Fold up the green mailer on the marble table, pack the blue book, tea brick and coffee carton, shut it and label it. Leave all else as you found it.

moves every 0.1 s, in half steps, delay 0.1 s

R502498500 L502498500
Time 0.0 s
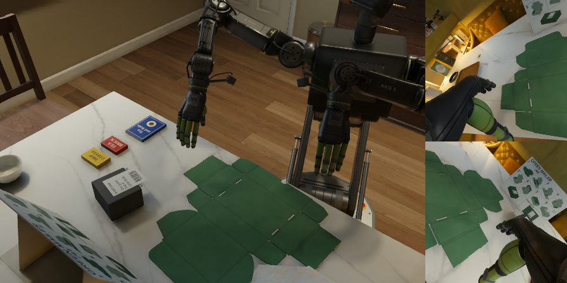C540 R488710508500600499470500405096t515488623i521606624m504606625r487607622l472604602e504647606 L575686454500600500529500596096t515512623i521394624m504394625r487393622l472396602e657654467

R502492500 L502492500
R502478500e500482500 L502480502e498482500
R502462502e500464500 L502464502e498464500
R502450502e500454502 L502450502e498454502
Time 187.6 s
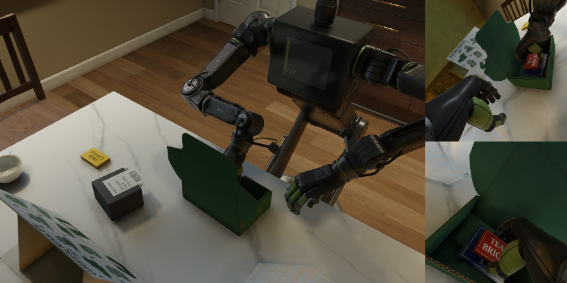C540 R513732462499600501435500424052t515513624i521579625m504579625r487578622l472575609e488695546 L559700424486599499599514507030t515476625i521430625m504431625r488429621l473427609e659639448

R498512502t500499500i500501500m500501500r500501500l500501500
R500504502t500497500i500503500m500503499r500504500l500504500
Rt500495500i500505500m500506500r500506500l500506500
Rt500492500i500509500m500508500r500510500l500515500
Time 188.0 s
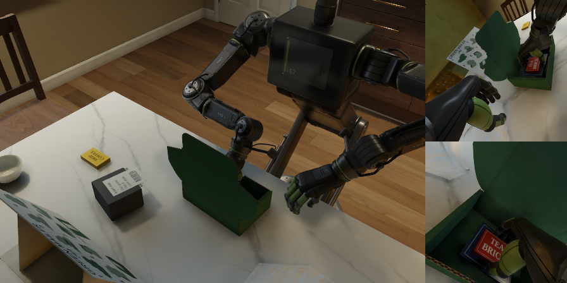C540 R512736462499600500435500424054t515511624i521580626m504580625r487579622l472576609e488697547 L559700424486599498599514507030t515476625i521430625m504431625r488429621l473427609e659639448

Rt500492500i500507500
Rr500505499l501508499
Rt500499500
Rt500502500
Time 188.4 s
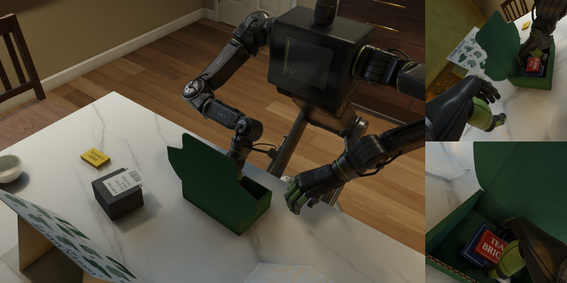C540 R512736462499600500435500424071t515502624i521588626m504588625r487589622l472589609e488697547 L559700424486599499599514507030t515476625i521430625m504431625r488429621l473427609e659639448

Rt500503500
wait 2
R498498504
hold
R498498504
hold
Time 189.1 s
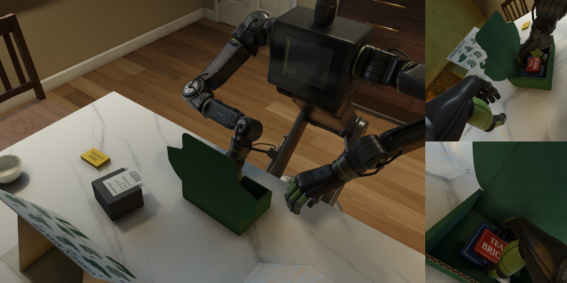C540 R512736463499600500435500424068t515505624i521588626m504588625r487589621l473589609e488697547 L559700424486599498599514507030t515476625i521430625m504431625r488429621l473427609e659639448

hold
hold
R498456508t500494500i500506500m500506500r500506500l499507497
R494416516
R483412537e468462511
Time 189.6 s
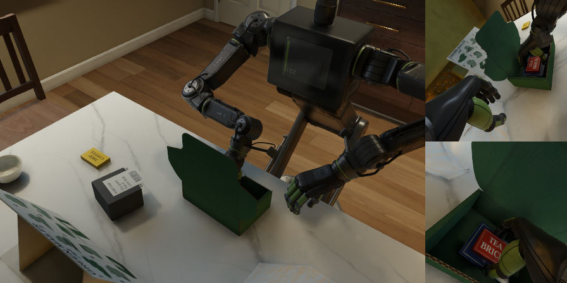C540 R512733463499600500435500424070t515504624i521590626m504589625r487590621l473589609e487696547 L559700424486599499599514507030t515476625i521430625m504431625r488429621l473427609e659639448

R470430561m500502500
R456450573
R446468574
R436484574
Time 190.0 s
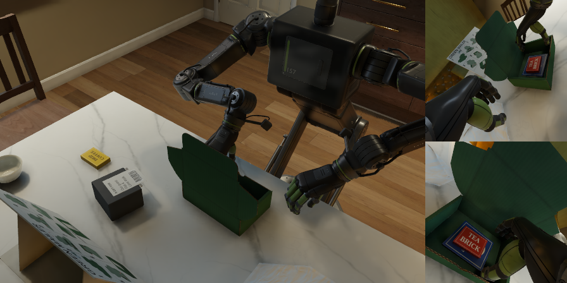C540 R506717474499600500435499424080t515499624i521594626m504594625r487595621l473592608e479690554 L559700424486599499599514507030t515476625i521430625m504431625r488429621l473427609e659639448

R428496574502498498500
R426500574e463480601
R426500570500498500500
R422500564500498500500
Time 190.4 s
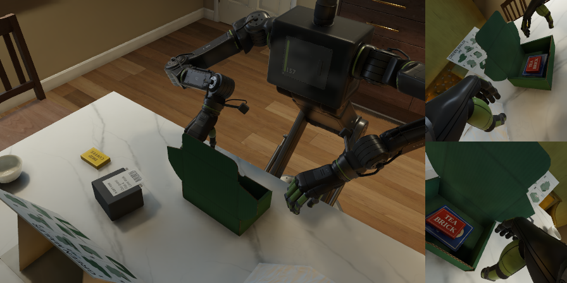C540 R490715490500600500436500424080t515499624i521594626m504594625r487595621l473592608e470687574 L559700424486599499599514507030t515476625i521430625m504431625r488429621l473427609e659639448

R418502556
R415506547
R413508539500498500500
R409512531
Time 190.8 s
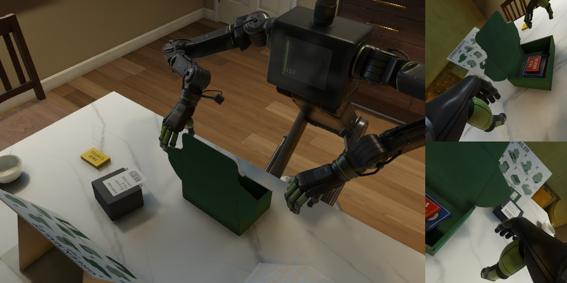C540 R472716502500600500436500423080t515499624i521594626m504594625r487595621l473592608e467682595 L559700424486599498599514507030t515476625i521430625m504431625r488429621l473427609e659639448

R405512523
R401514515
R402514509
R400516509500498500500e498492498
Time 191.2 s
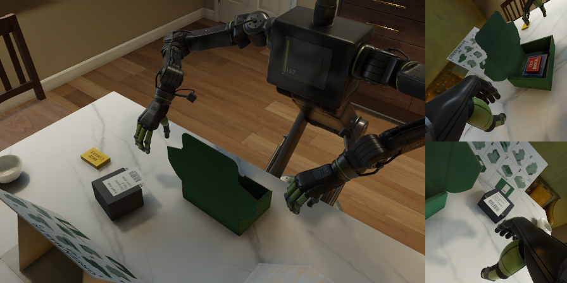C540 R451719508500600500437500422080t515499624i521594626m504594625r487595621l473592608e467678603 L559700424486599498599514507030t515476625i521430625m504431625r488429621l473427609e659639448

R400516509e496492490
R400514509500500502500
R400516509
R400514507500500502500
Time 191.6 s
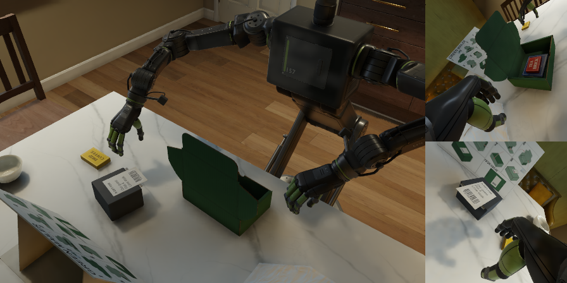C540 R429723509501600500438501422080t515499624i521594626m504594625r487595621l473592608e467677601 L559700424486599498599514507030t515476625i521430625m504431625r488429621l473427609e659639448

R400514507
R400514507500498502500
R406514507
R444506506
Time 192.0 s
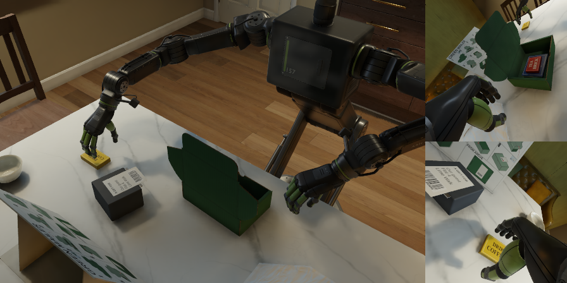C540 R406727511501600500439501421080t515499624i521594626m504594625r487595621l473592608e466679591 L559700425486599498599514507030t515476625i521430625m504431625r488429621l473427609e659639448

hold
R502496502
hold
hold
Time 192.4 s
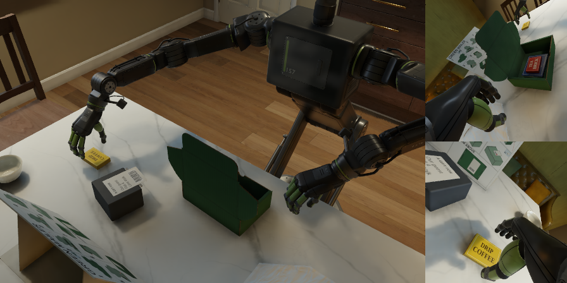C540 R399728512501600500439500421080t515499624i521594626m504594625r487595621l473592608e466678585 L559700425486599498599514507030t515476625i521430625m504431625r488429621l473427609e659639448

hold
R502500498
R504498498
hold
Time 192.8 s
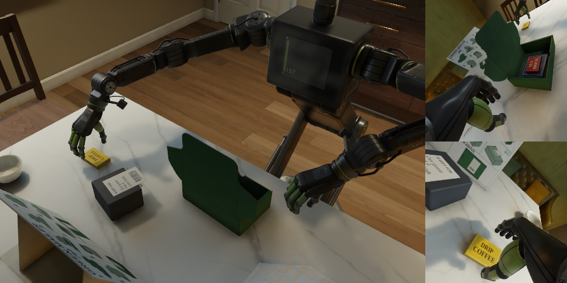C540 R399729511500600500439500421080t515499624i521594626m504594625r487595621l473592608e466678585 L559700424486599498599514507030t515476625i521430625m504431625r488429621l473427609e659639448

hold
hold
R502526502500502500500
R502552502500504500500t500505500i500496500m500495500r501494500l500494501
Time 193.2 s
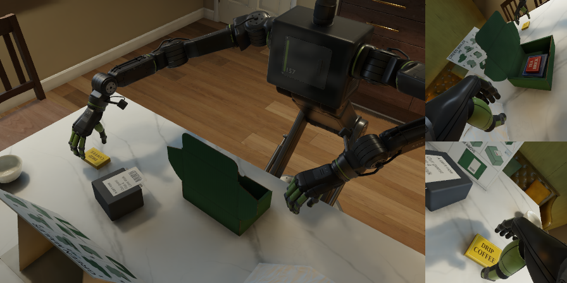C540 R399729511500600500439500421080t515499624i521594626m504594625r487595621l473592608e466678585 L559700425486599498599514507030t515476625i521430625m504431625r488429621l473427609e659639448

R504552500l500494501
R504534500t500505500i500496500m500495500l500495501
R502516500t500505500i500496500m500495500r500495500l499500499
Rt500505500i500496500m500495500r500495500l499503498
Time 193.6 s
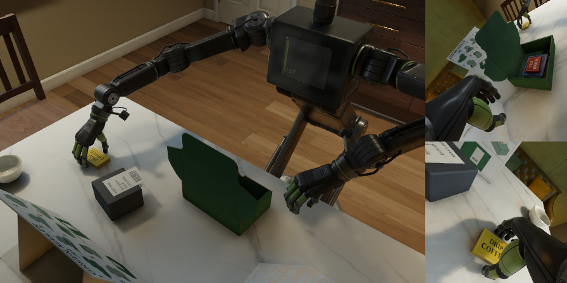C540 R399739511501600500437501422071t515504624i521590626m504589625r488589621l474583611e467682583 L559700424486599498599514507030t515476625i521430625m504431625r488429621l473427609e659639448

Ri500496500m500495500r500495500l499503498
Rt500504500i500496500m500495500r500495500l499508498
Rt500504500i500496500m500495500r500495500
Rt500505500i500496500m500495500r500495500
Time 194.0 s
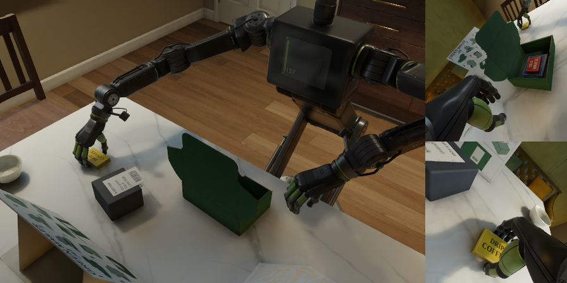C540 R399740511500600500437500422061t515509624i521586626m504583625r488583621l473585610e467683583 L559700424486599498599514507030t515476625i521430625m504431625r488429621l473427609e659639448

Rt500505500i500495500m500495500r500495500
R502498502t500499500m500501500r500495500
Ri500495500m500501500r500501500
Ri500495500
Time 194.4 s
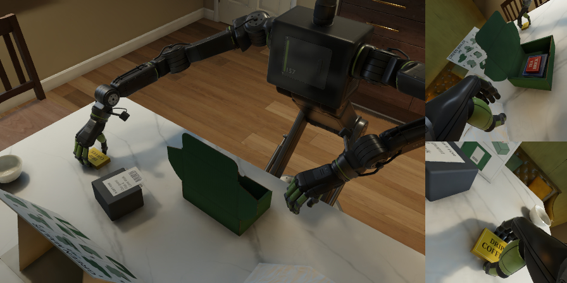C540 R399740511500600500437500422057t516509624i521581626m504581625r488579622l472590609e467683583 L559700424486599498599514507030t515476625i521430625m504431625r488429621l473427609e659639448

Ri500495500
Rt500503500i500499500m500499500r499500500
Rt500508500i500498500m500498500r500499500
Rt500509500
Rt500509500i500496500m500498500
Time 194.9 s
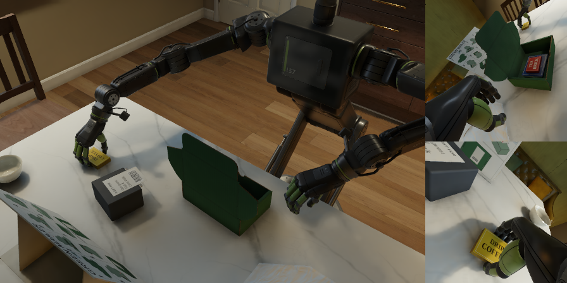C540 R399740511500600500437500422055t515510625i521580626m504580625r488580621l472590609e467683583 L559700425486599498599514507030t515476625i521430625m504431625r488429621l473427609e659639448

Ri500495499
Rm500497499r500499500
hold
R504494500
R512470500500502502500
R524446499
R556448498
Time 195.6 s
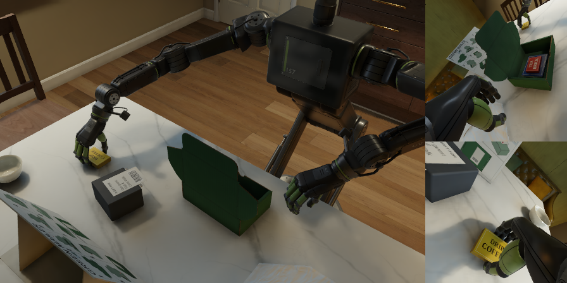C540 R400737511500600500437500423054t515511625i521579625m504580625r488580622l472590609e467682585 L559700424486599498599514507030t515476625i521430625m504431625r488429621l473427609e659639448

R590464495e498486562
R604472493
R606474493
R606474493
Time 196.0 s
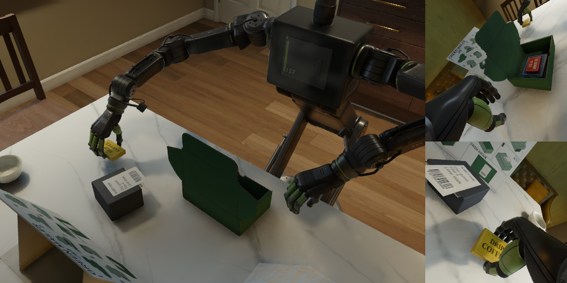C540 R417729510499600500436499423054t515511625i521579625m504580625r488580622l472590609e466679597 L559700425486599498599514507030t515476625i521430625m504431625r488429621l473427609e659639448

R606474493
R606474493
R606474493500502498500
R604474491
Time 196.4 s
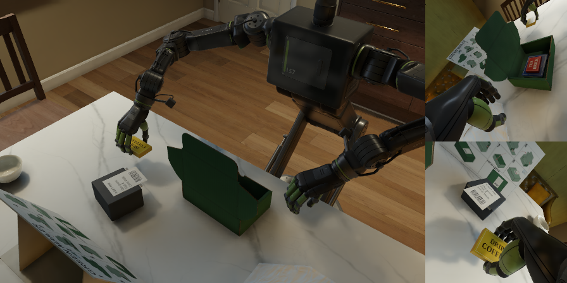C540 R440723508499600500436499423054t515511625i521579625m504580625r488580622l472590609e467678603 L559700424486599498599514507030t515476625i521430625m504431625r488429621l473427609e659639448

R602474489
R601476483
R597480477t501508499i499495500m500499500e497512458
R593482469e498516442
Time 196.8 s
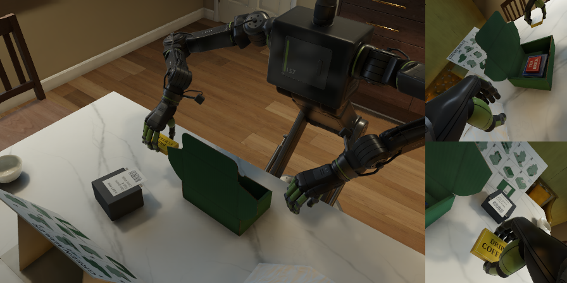C540 R462718506499600500436500424054t515511625i521579625m504580625r488580622l472590609e467680600 L559700424486599498599514507030t515476625i521430625m504431625r488429621l473427609e659639448

R589484461e502522426
R586490451500500500500e509526412
R584492443e515526402
R580494436e521522399
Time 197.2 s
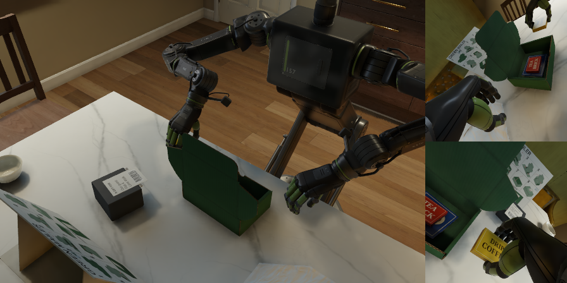C540 R482716497499600500436500424054t516511624i521580626m504580625r488580622l472590609e468685585 L559700424486599498599514507030t515476625i521430625m504431625r488429621l473427609e659639448

R576496432500502498500e529518397
R574498428e537514397
R572504426498500500500e543510403
R562518426
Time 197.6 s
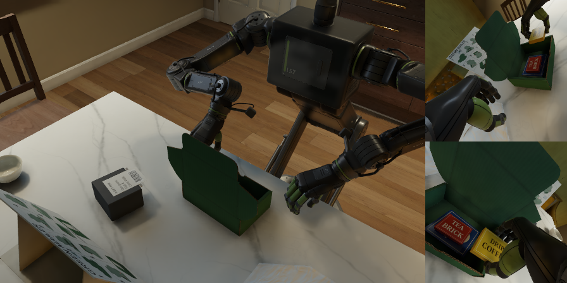C540 R499715481500600501435501424054t516511624i521580626m504580625r488580622l472590609e474689562 L559700424486599498599514507030t515476625i521430625m504431625r488429621l473427609e659639448

R550534429
R536550441
R523560457
R511552478
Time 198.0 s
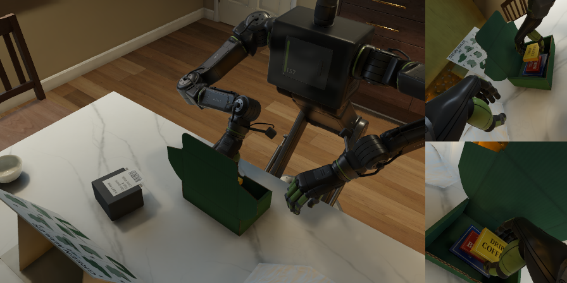C540 R511723466500600501435500424054t516511624i521580626m504580625r488580622l472590609e485692547 L559700424486599499599514507030t515476625i521430625m504431625r488429621l473427609e659639448

R502538496t500505500i500496500
R498520504t500502500i500499500m500499500
R498508504t500499500i500501500m500501500r500501500l500501500
Rt500497500i500503500m500504500r500504500l500503499
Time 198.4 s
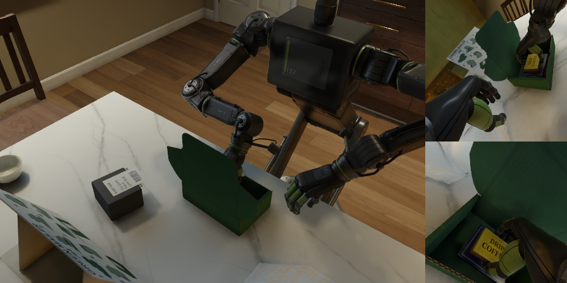C540 R512732463500600500435500424055t516510624i521580626m504580625r488580622l472590609e488696546 L559700424486599498599514507030t515476625i521430625m504431625r488429621l473427609e659639448

Rt500495500i500505500m500506500r500506500l500505498
Rt500492500i500510500m500509500r500510500l500506498
Rt500495500i500507500l500502499
Rt499498500m500504500l500498501
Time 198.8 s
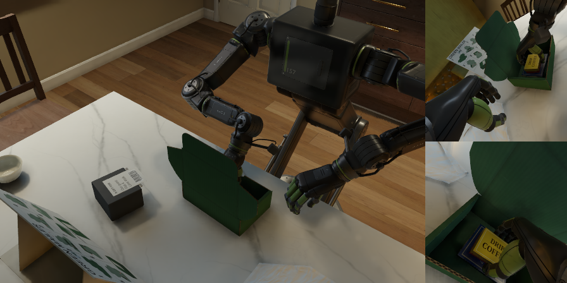C540 R512732463500600500435500424065t516506624i521585626m504586625r488586622l473594607e488696546 L559700424486599498599514507030t515476625i521430625m504431625r488429621l473427609e659639448

hold
hold
hold
hold
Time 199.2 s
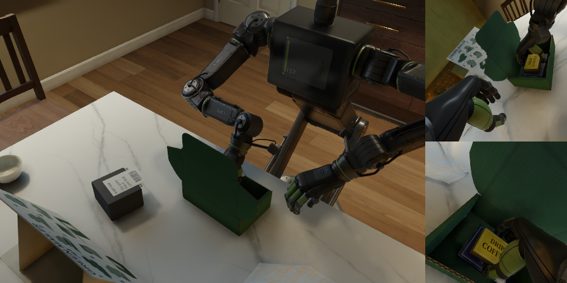C540 R512732463500600500435500424072t515503624i521590626m504590625r488591622l473592608e488696546 L559700424486599499599514507030t515476625i521430625m504431625r488429621l473427609e659639448

R498498504
hold
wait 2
R500492502e496488498 L500492502
R500480502e498476498 L500480502e498482500
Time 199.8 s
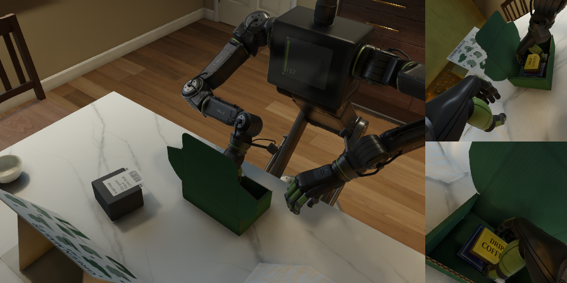C540 R512732463500600500435500424072t515503624i521590626m504590625r488591622l473592608e487696547 L559700424486599498599514507030t515476625i521430625m504431625r488429621l473427609e659639448

R500464504e500464498 L500462504e498466500
R500454504e500458498 L500452504e500458500
R500454502e500458498 L500454504e500460500
R500462502e502462498 L500462502e498464498
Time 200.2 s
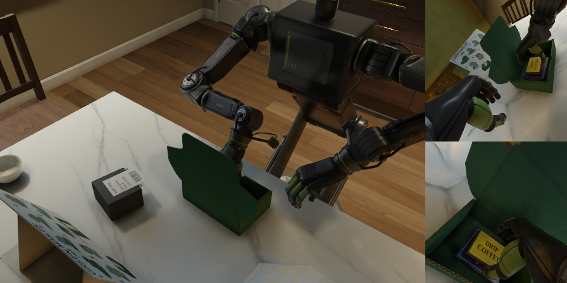C540 R512725463500600500435500424072t515503624i521590626m504590625r488591622l473592608e487689546 L559693424486599498599514507030t515476625i521430625m504431625r488429621l473427609e659632448

R500478502e502476500 L500478502e498476498
hold
hold
hold
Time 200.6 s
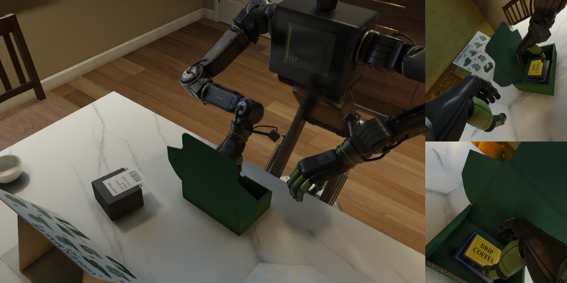C540 R512720463500600500435500424072t515503624i521590626m504590625r488591622l473592608e487684546 L559688424486599499599514507030t515476625i521430625m504431625r488429621l473427609e659627448

hold
R498496506t500502500m500499500r500499500l500499500 L496492508500498500500m500499500
R494488514498488500500t500504500r500498500 L473472527498486502500t500507499i500493500m500493500r500494500l500494500e490484500
R487480524496476500500t500502500i500499500 L447450546496474506500e476462499
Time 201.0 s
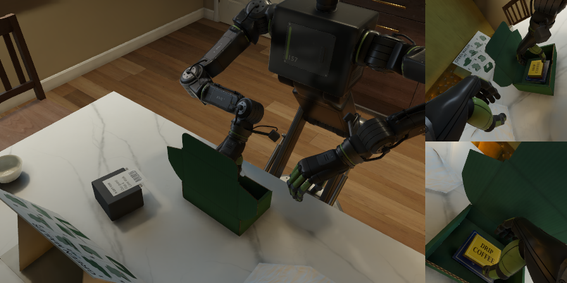C540 R512720463500600500435500424071t515504624i521590626m504590625r488590622l473591608e487684547 L559688425486599499599514508030t515476625i521430625m504430625r488429621l473427609e659627448

R481482533494472500500t500504500m500499500 L436440556496470508500t500506500e462460497
R481490537494468500500t500499500l500498501 L434440558498468506500l500498500e458472493
R483496535494466500500t500499500 L432446550498468506500e442476490
R481496535494466500500l500499501 L425450542498468508500
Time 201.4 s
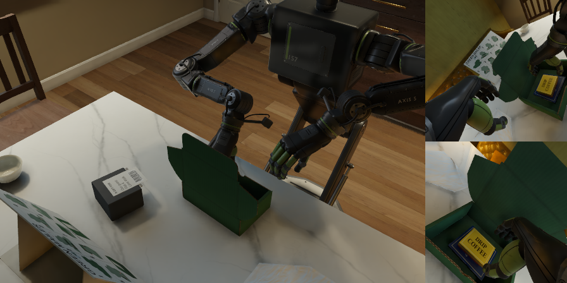C540 R508717469500600496452497412067t515507624i521589626m504589625r488589622l473591608e479682557 L546677435483598493594518527044t515483624i521423625m504424625r487423622l473422609e652620448

R481496537494464500500l500501500 L417456535498470508500
R479496537494464500500 L409464529498472508500
R479496537494464500500 L401470521498474506500
R481496539494464500500 L398476513498476506500e382476514
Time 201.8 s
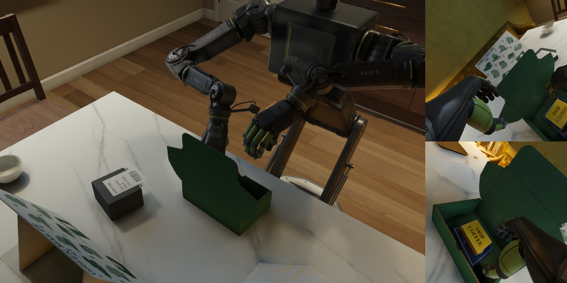C540 R504717476501600492478492403068t515506624i521589626m504588625r488589622l472590609e472679572 L528667442480597487585524547044t515483625i521423625m504424625r487423621l473421609e632613446

R481496537494464500500 L398488509498480506500e385486521
R481496537494464500500 L402500505498482506500e393502523
R481496537494464500500 L430506502
R481496535494464500500 L468504501500496502500
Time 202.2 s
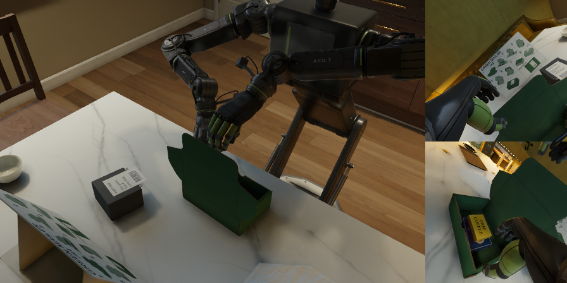C540 R499716484504599487505487401068t515506624i521589626m504588625r488589622l472591609e468673585 L505665444479596483575527560044t515483625i521423625m504424625r487423621l473421609e607610450

R483494535494464502500 L494502498
R483496535494464502500
R483498533494464500500
R483500531494466500500
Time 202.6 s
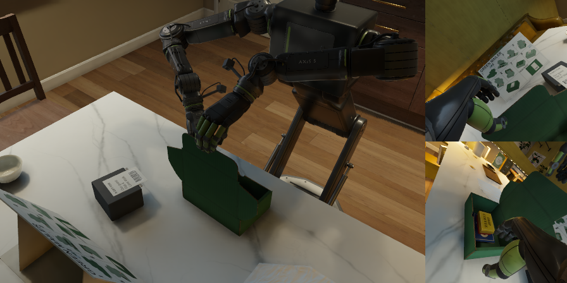C540 R495716492507598484532483407068t515506624i521589626m504588625r488589622l472591609e466667595 L500666444479596482574527561044t515483625i521423625m504424625r487423621l473421609e602611451

R487508526496474500500
R494520516498482500500
R500532508498490500500
R502536504
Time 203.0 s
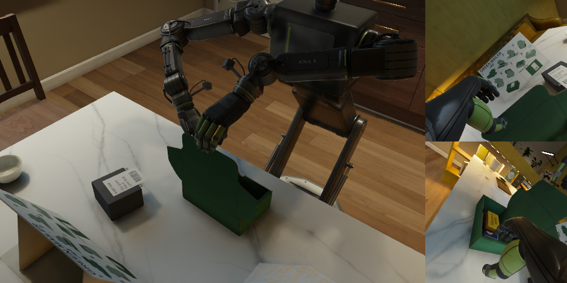C540 R492718497511598482549479416068t515506624i521589626m504588625r488589622l472591609e467667599 L500666444479596482574527561044t515483625i521423625m504424625r487423621l473421609e602611451

R504526502
R504510500
hold
hold
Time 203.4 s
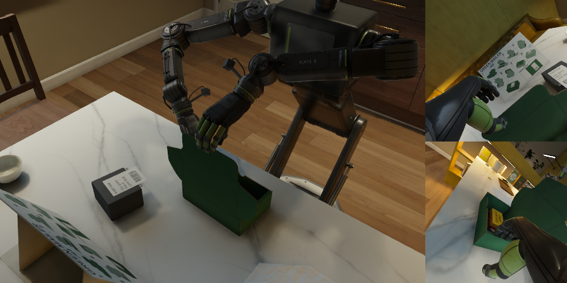C540 R492723498511598481551478417068t515506624i521589626m504588625r488589622l472591609e467669599 L500666444479596482574527561044t515483625i521423625m504424625r487423621l473421609e602611451

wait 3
Rm500501501 L504498498
hold
hold
Rm500501501
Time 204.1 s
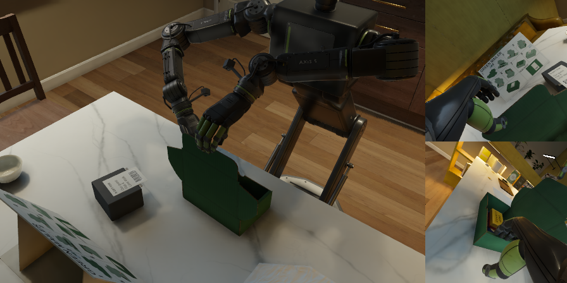C540 R492723497511598481551478417068t515505624i521589626m504588625r488589622l472591609e467669599 L500666444479596482574527561044t515483625i521423625m504424625r487423621l473421609e603611451

hold
R502504500
R502508500m500501501
R502510502
R502512502
hold
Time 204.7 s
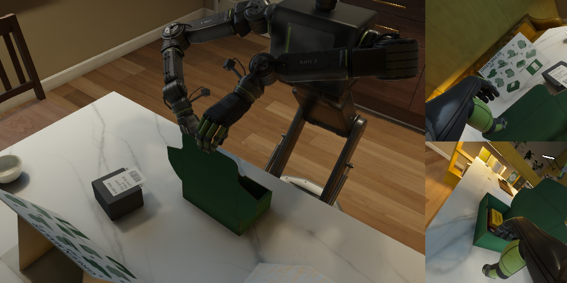C540 R492723497511597480551477417068t515505624i521589626m504588625r488589622l472591609e467669599 L500666444479596482574527561044t515483625i521423625m504424625r487423621l473421609e603612451

R502512502
R502514502
Rm499501502
hold
hold
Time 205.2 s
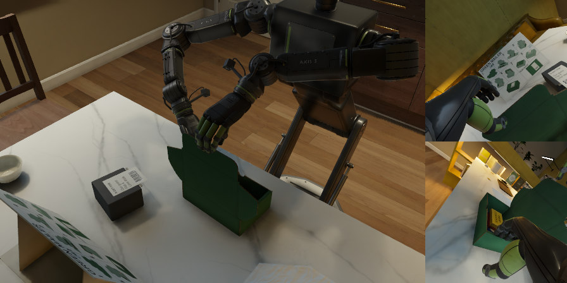C540 R492724497512597479551476417068t515505624i521589626m505588625r488589622l472591609e468670599 L500666444479596482574527561044t515483625i521423625m504424625r487423621l473421609e603612451

L504512502t500494500i500505500m500505500r500505500l500506500
L506526502
L508532502t500494500m500505500r500505500
L506532502t500495500i500504500m500505500r500505500l500505500
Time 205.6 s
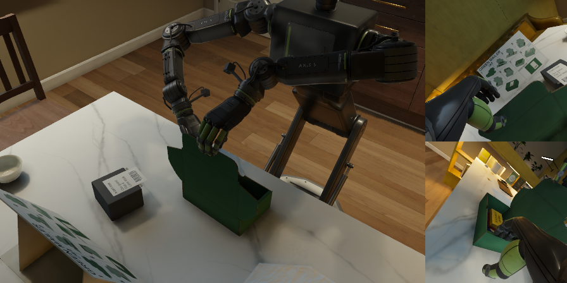C540 R492724497512597479551476417068t515505624i521589626m504588625r488589622l472591609e468670599 L501670444479596482574527561035t515478625i521428625m504428625r487427621l473426609e602613451

L506532502t500495500i500504500m500505500r500505500l500505500
L506530504t500495500i500504500m500505500r500505500l500505500e498510496
Rm498501503 L504516502t500495500i500505500m500505500r500505500l500505500e498502500
Lt500495500i500504500m500505500r500505500l500505500
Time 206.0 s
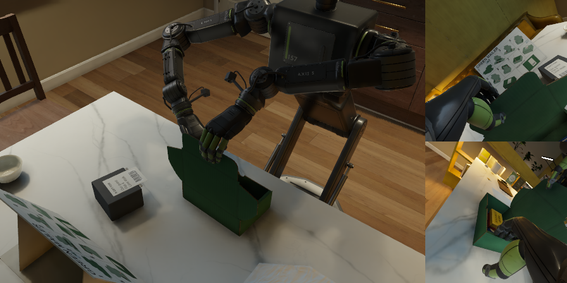C540 R492724497512597479551476417068t515505624i521589626m504588625r488589622l472591609e468670599 L502676445479596482574527561025t515473625i521432625m504433625r488433621l473432609e602616449

Lt500495500i500504500m500505500r500505500l500505500
L502498498t499495500i500505500m500505500r500505500l500505500
R502516500508500502500m499502502 Lt499495500m500505500r500505500l500505500
Rm499502501 Lt500495500i500505500m500505500r500505500l500505500
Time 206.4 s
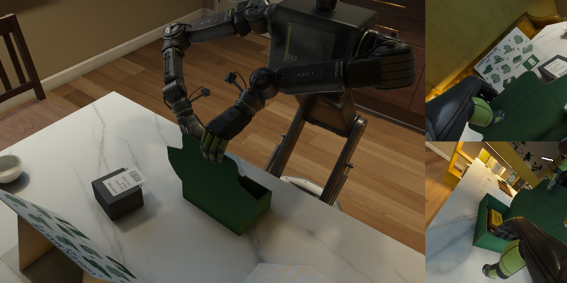C540 R492723497512597479551476417068t515505624i521589626m504588626r488589622l472591609e468670599 L502677445479596482574527561013t515467625i521437625m504439625r488439622l473438609e601616450

R502516502 Lt500494500i500505500m500505500r500505500l500505500
L502500500500502502500t500494500i500505500m500505500r500505500l500505500
L504500500496502506500t500494500i500505500m500505500r500505500l500505500
Rm499503502 L506500502490500512500i500505500m500505500r500505500
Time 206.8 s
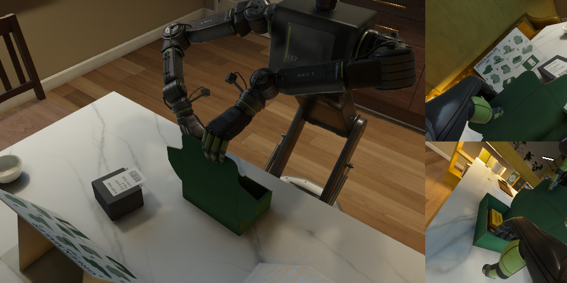C540 R492723497511597479551476417068t515505624i521589626m504588625r488589622l472591609e468670599 L501677445478596482574529561002t515461625i521443626m504445626r487445622l472444609e602617449

L508502504483498520500t501492497i500503499m500502499r500504500l500503500
L510502506479500527500t502481492i499509496m501504497
L510504508477500531500t503470486i499513494m501506496r501504498e508534486
L510502508477500531500t504469484i499515493m501507496r501505498l501502499
